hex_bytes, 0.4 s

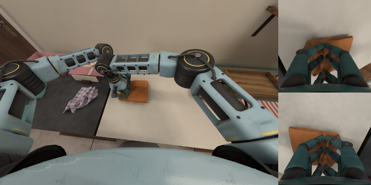R -85 466 286, 20 98 -2, -98 20 1, 0, tips 18 -8 132, 19 8 131, -19 7 130, -19 -9 132. L -75 466 396, 42 91 -5, 90 -42 -7, 0, tips 18 6 132, 19 -9 131, -19 -8 130, -19 9 132. Base. Head 0 57. Camera 514, 0 84 54, 100 0 0

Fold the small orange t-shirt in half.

7FF81381E800800800FFF8007BD83D8008318698008338598007C186A8017F78158387F97FCFF87FF8358408007CB85F8007CB86080083D858800800800800800
